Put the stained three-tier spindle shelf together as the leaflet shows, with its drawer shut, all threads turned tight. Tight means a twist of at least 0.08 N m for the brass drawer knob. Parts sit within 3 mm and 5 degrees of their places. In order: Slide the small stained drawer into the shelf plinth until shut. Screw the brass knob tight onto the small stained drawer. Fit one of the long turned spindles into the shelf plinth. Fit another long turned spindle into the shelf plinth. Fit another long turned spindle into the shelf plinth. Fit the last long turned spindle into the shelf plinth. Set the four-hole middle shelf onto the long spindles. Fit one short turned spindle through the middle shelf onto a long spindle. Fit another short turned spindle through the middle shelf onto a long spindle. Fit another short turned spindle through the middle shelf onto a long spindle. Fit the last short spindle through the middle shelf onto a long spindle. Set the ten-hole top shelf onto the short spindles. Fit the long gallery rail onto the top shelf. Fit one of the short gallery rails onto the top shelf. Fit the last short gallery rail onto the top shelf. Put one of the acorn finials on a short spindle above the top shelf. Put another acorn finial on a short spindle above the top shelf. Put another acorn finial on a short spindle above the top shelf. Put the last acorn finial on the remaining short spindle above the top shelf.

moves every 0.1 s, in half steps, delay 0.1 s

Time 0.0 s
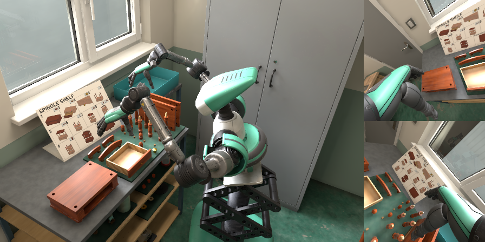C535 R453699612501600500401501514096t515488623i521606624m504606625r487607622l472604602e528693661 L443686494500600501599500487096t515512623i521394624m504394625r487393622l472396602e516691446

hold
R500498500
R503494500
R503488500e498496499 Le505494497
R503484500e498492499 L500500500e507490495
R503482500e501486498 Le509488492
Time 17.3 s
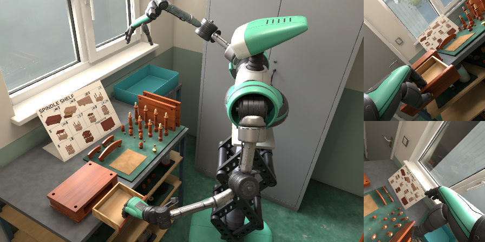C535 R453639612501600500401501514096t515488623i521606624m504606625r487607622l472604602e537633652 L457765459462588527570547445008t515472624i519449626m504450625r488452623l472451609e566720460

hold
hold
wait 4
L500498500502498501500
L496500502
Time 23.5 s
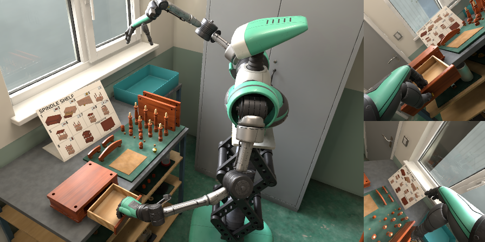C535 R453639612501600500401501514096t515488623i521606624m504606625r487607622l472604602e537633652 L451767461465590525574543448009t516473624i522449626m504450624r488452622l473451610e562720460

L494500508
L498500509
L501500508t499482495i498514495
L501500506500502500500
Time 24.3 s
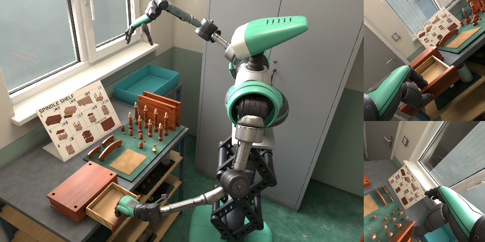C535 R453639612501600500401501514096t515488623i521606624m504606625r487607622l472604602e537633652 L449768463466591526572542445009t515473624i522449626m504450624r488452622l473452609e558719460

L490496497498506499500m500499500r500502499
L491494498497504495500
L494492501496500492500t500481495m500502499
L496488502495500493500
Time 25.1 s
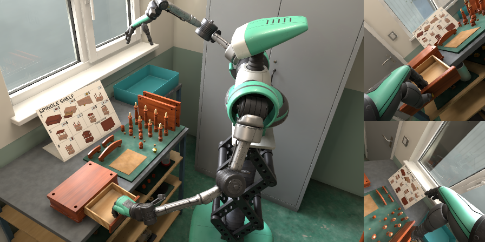C535 R453639612501600500401501514096t515488623i521606624m504606625r487607622l472604602e537633652 L448767462470592525572539443009t515474625i522450626m504451624r487453621l473452609e555718459

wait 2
L504498498
L509498495
L516498493499500502500
L519496492500498503500
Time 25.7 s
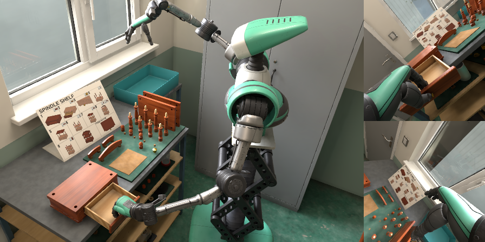C535 R453639612501600500401501514096t515488623i521606624m504606625r487607622l472604602e537633652 L449767461470592525572539442009t515474625i522450626m504451624r487453622l473452609e557718459

L521496493502494504500
L518494497502490504500
L515494497502490504500
L511496499502494504500t502480494
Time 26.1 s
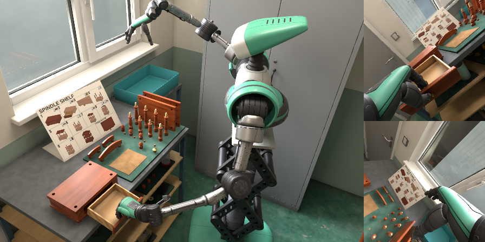C535 R453639612501600500401501514096t515488623i521606624m504606625r487607622l472604602e537633652 L452767460467591524573541445009t515474625i522450626m504450624r487453622l473452609e561719459

L506498499500496503500
hold
L500498500
hold
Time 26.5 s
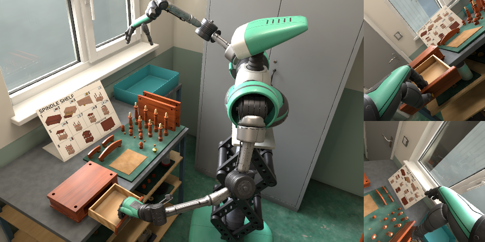C535 R453639612501600500401501514096t515488623i521606624m504606625r487607622l472604602e537633652 L453766460465591523574542448008t515473625i522450626m504450624r487453622l473452609e564720460

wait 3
L499498502501500498500
L495498503
L492500507503500497500
L491500505501498496500
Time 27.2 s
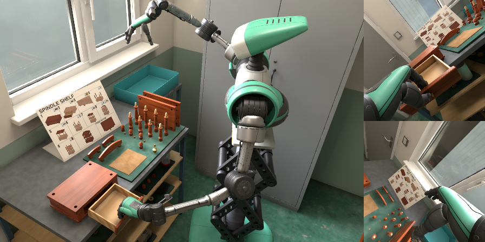C535 R453639612501600500401501514096t515488623i521606624m504606625r487607622l472604602e537633652 L453766460466591524575542448008t515473625i522450626m504450624r487453622l473452609e563720460

L491500505501498496500
L491500505501498496500
L492500507
L492500507501500498500
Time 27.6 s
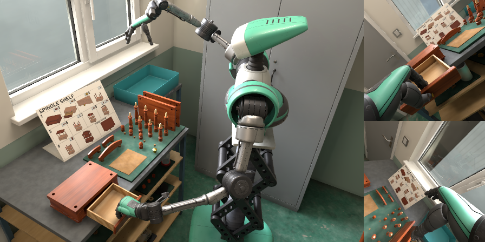C535 R453639612501600500401501514096t515488623i521606624m504606625r487607622l472604602e537633652 L451767461469592524577539449008t515473625i522450626m504450624r487453622l473452609e561720460

L495500509501500498500
L498500509501500498500
L501500508501502498500
L499500504500504500500
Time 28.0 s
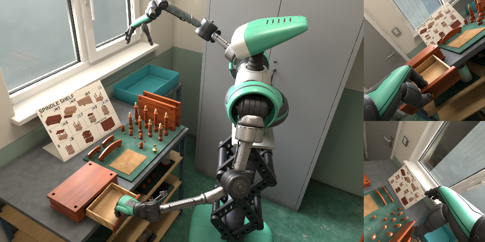C535 R453639612501600500401501514096t515488623i521606624m504606625r487607622l472604602e537633652 L450767463470592524577538450008t515473625i522450626m504450624r487453622l473452609e560719460

L496498499500506500500
L491498495502506501500
L489498494500508500500
L491498495
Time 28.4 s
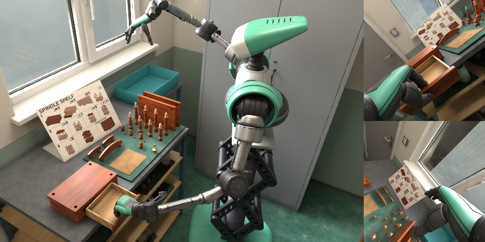C535 R453639612501600500401501514096t515488623i521606624m504606625r487607622l472604602e537633652 L449768463471592526576538447008t515473625i522450626m504450624r487453622l473452609e556718460

L491496498498506499500
L493494499498504496500
L494490501495500493500
L496488502495498493500
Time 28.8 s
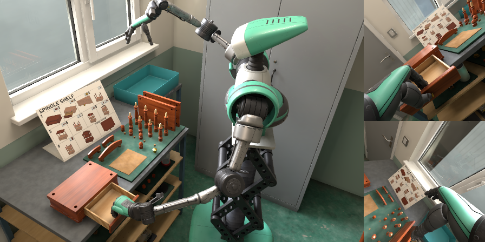C535 R453639612501600500401501514096t515488623i521606624m504606625r487607622l472604602e537633652 L447767462475593526575536444008t515473625i522450626m504450624r487453622l473452609e553717459

L495488503495500493500
L495488503497500495500
L492490504498500496500
L491494505500500497500
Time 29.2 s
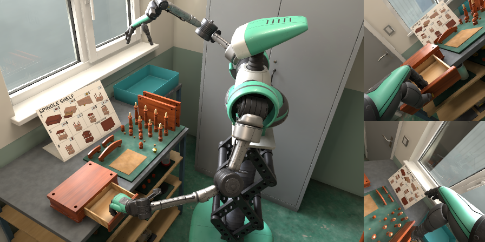C535 R454639612501600500401501514096t515488623i521606624m504606625r487607622l472604602e537633652 L446765463478595522576531443008t515473625i522450626m504450624r487453622l473452609e552716458

L491496505
L491496505
L491496505500500500500
L491496505498500499500
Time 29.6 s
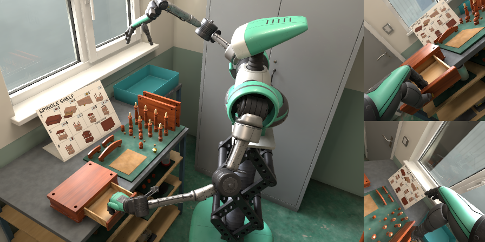C535 R453639612501600500401501514096t515488623i521606624m504606625r487607622l472604602e537633652 L444765464480595522577529443008t515473625i522450626m504450624r487453622l473452609e550715458

L493496505
Lt502480494i498514494m500501500r500501500
L500498500
hold
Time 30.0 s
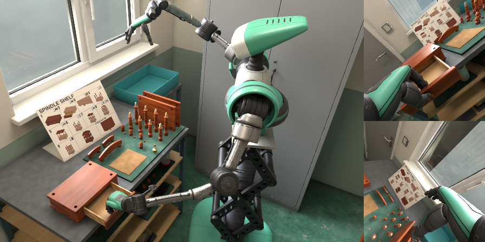C535 R453639612501600500401501514096t515488623i521606624m504606625r487607622l472604602e537633652 L443765465481596521577528443008t516473625i524450626m504451624r487453622l473452609e549715458

hold
L495498503
L487498507
L476496514
L468496518
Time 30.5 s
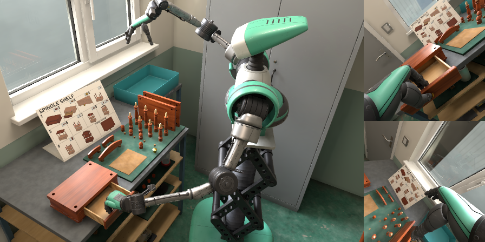C535 R454639612501600500401501514096t515488623i521606624m504606625r487607622l472604602e537633652 L441765465481596521577528443008t516473625i524450626m504451624r487453622l473452609e547714459

L465496521
L465496521
L465496521
L467496519
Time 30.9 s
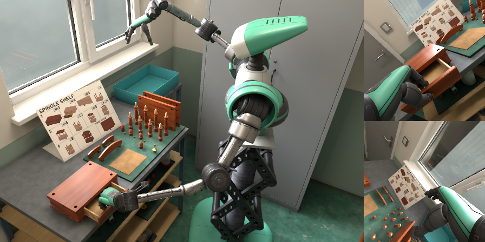C535 R453639612501600500401501514096t515488623i521606624m504606625r487607622l472604602e537633652 L434764470481596521577528443008t516473625i524450626m504451624r487453622l473452609e541713462

L473496514
L481496511
L491498505
Lt500480494r501502499l501500500
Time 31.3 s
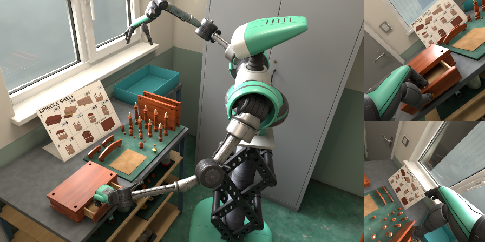C535 R453639612501600500401501514096t515488623i521606624m504606625r487607622l472604602e537633652 L428764473481596521577528443008t516473625i524450626m504451624r487453622l473452609e534710465

L500498500502498501500
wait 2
Lt500485496i496511495r500501499
Lt500495499i498503499r500501500
Lt500501500i501500500m500499500r500499500l500499500
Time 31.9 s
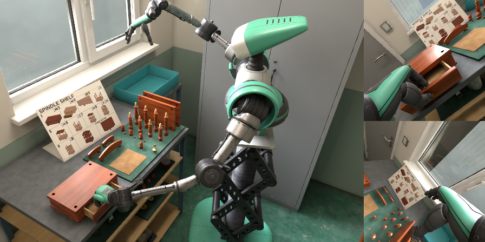C535 R453639612501600500401501514096t515488623i521606624m504606625r487607622l472604602e537633652 L428764473480596522577529444009t516474625i522450626m504451624r487452622l474451610e534711465

Lt500501500i501499500m500498500r500499500
Lt500501500i501499501m500497500r500498500l500497500
Lt500501499i501497500m500497500r500497500l500497500
Lt500503499i501492500m500493500r500493500l500492500
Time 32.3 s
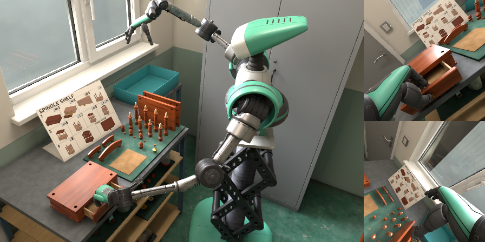C535 R454639612501600500401501514096t515488623i521606624m504606625r487607622l472604602e537633652 L428764473480596522577529444014t516477625i524449626m504448624r487450622l474449609e534711465

Lt500508500i500484500m500487501r500485500l499482500
Lt500510500i499481500m500485500r500475501l498480500
Lt500513500i499481500m500484501r500477500l499479500
Lt500514500i498481500m500481501l499481500
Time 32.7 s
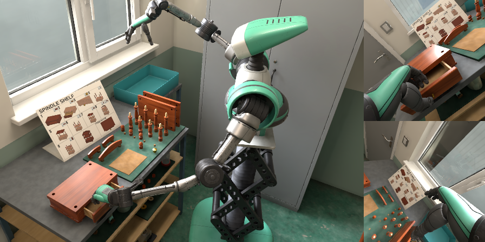C535 R454639612501600500401501514096t515488623i521606624m504606625r487607622l472604602e537633652 L428764473480596522577529444038t516485624i523431626m504433625r487430623l472430610e534711465

Lt499508500m500485501r500489499l501487499
Lt500502500m500491500
Lt500498500i499498500m500494500
Lt500496500m500494500l500499500
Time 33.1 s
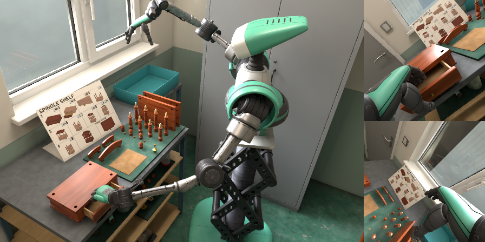C535 R454639612501600500401501513096t515488623i521606624m504606625r487607622l472604602e537633652 L429764472480596522577529444062t515495624i522416626m504419625r487417622l473414609e534711465

L499496502m499494500r500498500
Lm499494500r500497500
L499494502500500503500m499493500
L499492502504500508500
L499488502509500515500m500493500r500498499
L502486501511498522500r500500499
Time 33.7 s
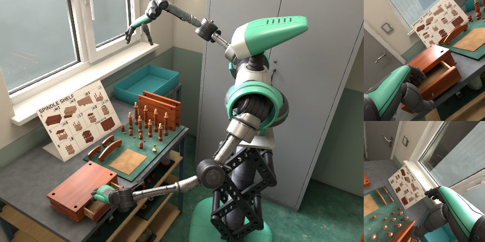C535 R454639612501600500401501513096t515488623i521606624m504606625r487607622l472604602e537633652 L429764472478595523577531444060t515491624i521415626m504417625r487414622l473413609e536711465

L503486500514498527500r500501500
L506488499516498528500m500501500
L504486498516498528500m500504500
L504488498514498527500
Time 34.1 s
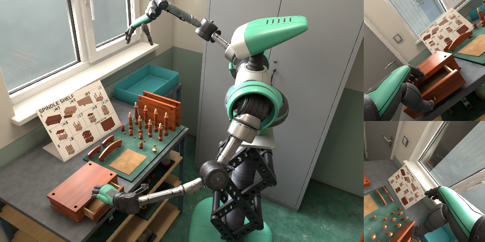C535 R453639612501600500401501514096t515488623i521606624m504606625r487607622l472604602e537633652 L429760473460586532569551449063t515491624i521415626m504412625r487415622l473413609e541716467

L497490500511498522500
L489494507507498513500
L478496511504500508500
L473498514
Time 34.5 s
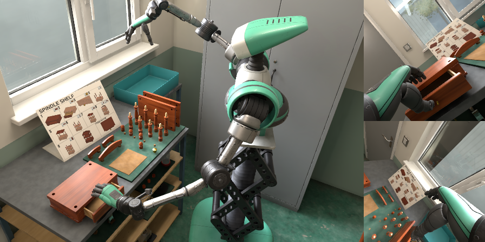C535 R454639612501600500401501514096t515488623i521606624m504606625r487607622l472604602e537633652 L428758473449578537563563454061t515491624i521415626m504415625r487415622l473413609e541717470

L472498516500500500500t500499500
L472500516
L472500516
L475500516
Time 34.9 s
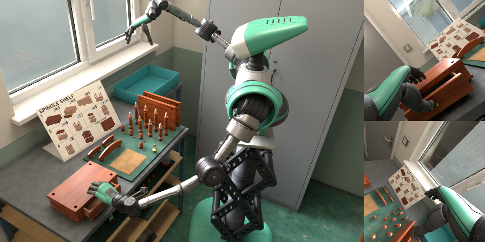C535 R454639612501600500401501513096t515488623i521606624m504606625r487607622l472604602e537633652 L422758476448577538562564455062t515492624i521415626m504415625r487415622l473413609e535715472

L477498512t500498500
L481500511
L489500507
hold
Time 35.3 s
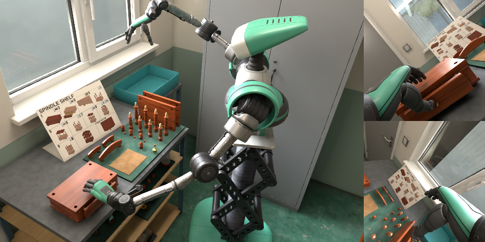C535 R454639612501600500401501514096t515488623i521606624m504606625r487607622l472604602e537633652 L417758479448577538562564454061t515491624i521415626m504415625r487415622l473413609e529711474

Lt499499500
L500498500
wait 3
Lt500499500
L498498499
hold
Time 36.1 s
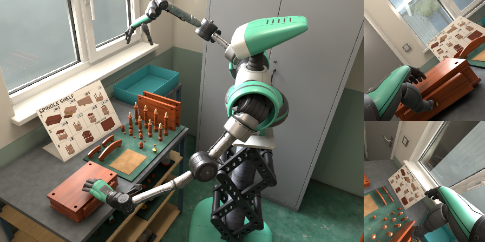C535 R454639612501600500401501514096t515488623i521606624m504606625r487607622l472604602e537633652 L417758479448577538562564454061t515490624i521415626m504415625r487415622l473413609e529711474

hold
hold
L499500502
L497500503
L493500505
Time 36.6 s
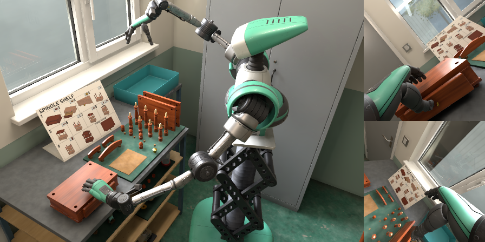C535 R454639612501600500401501514096t515488623i521606624m504606625r487607622l472604602e537633652 L416758479448577538562564454061t515490624i521415626m504415625r487415622l473413609e529711474

L492500507
L491500505
L491502505t501498501
L500500500
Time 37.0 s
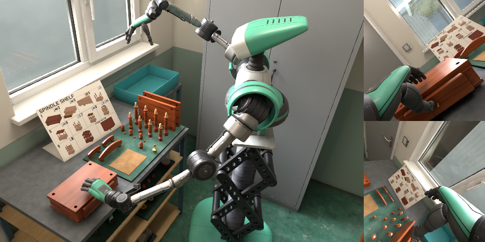C535 R454639612501600500401501513096t515488623i521606624m504606625r487607622l472604602e537633652 L415758480448577538562564454064t515494624i521415626m504415625r487415622l473413609e526709474

L503500500
Lt500494500
hold
hold
Lt499495500
